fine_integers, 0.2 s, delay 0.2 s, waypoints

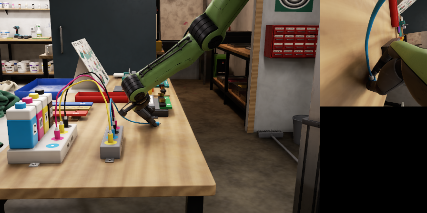R 146 -598 14, -62 13 -77, -21 -98 1, 3, tips 15 33 124, 16 59 125, 7 44 72, -10 41 63. Base. Camera 895 397 388, -60 -76 -24, -79 62 1
14631,-59780,1369,-28813,3115,10294,302,1484,3306,12426,1573,5863,12522,656,4352,7164,-1007,4066,6339,0,0,0

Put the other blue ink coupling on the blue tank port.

13783,-59416,4127,-28239,3970,11572,0,1596,4298,12155,1666,5005,12244,660,4363,6685,-1007,4070,5935,9,0,-7
